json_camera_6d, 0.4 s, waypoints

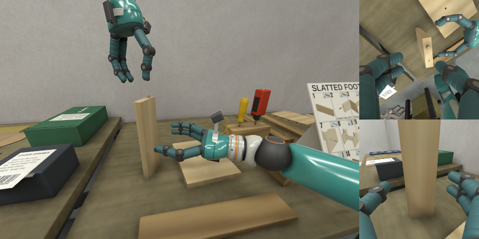R -27 48 341, -95 -11 28, 30 -38 87, 88, tips 0 -53 145, 12 52 147, -12 52 147. L -110 -111 316, 9 94 32, 87 9 -49, 49, tips 0 34 146, 12 -32 147, -12 -32 146. Base. Head 0 22. Camera 1068, 0 -93 -38
{"right": {"position": [-0.027, 0.048, 0.341], "rotation": [-0.017, -0.918, -0.396, 0.303, -0.382, 0.873], "gripper": 0.088, "thumb": [0.000, -0.053, 0.145], "index": [0.012, 0.052, 0.147], "middle": [-0.012, 0.052, 0.147]}, "left": {"position": [-0.110, -0.111, 0.316], "rotation": [0.490, -0.317, 0.812, 0.868, 0.086, -0.490], "gripper": 0.049, "thumb": [0.000, 0.034, 0.146], "index": [0.012, -0.032, 0.147], "middle": [-0.012, -0.032, 0.146]}, "base": [0.000, 0.000, 0.000], "head": [0.000, 0.385]}

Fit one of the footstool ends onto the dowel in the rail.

{"right": {"position": [-0.020, 0.046, 0.337], "rotation": [-0.017, -0.917, -0.399, 0.301, -0.385, 0.872], "gripper": 0.089, "thumb": [0.000, -0.053, 0.145], "index": [0.012, 0.052, 0.147], "middle": [-0.012, 0.052, 0.147]}, "left": {"position": [-0.112, -0.110, 0.315], "rotation": [0.514, -0.309, 0.800, 0.853, 0.082, -0.515], "gripper": 0.050, "thumb": [0.000, 0.034, 0.146], "index": [0.012, -0.033, 0.147], "middle": [-0.012, -0.033, 0.146]}, "base": [0.000, 0.000, 0.000], "head": [0.000, 0.385]}
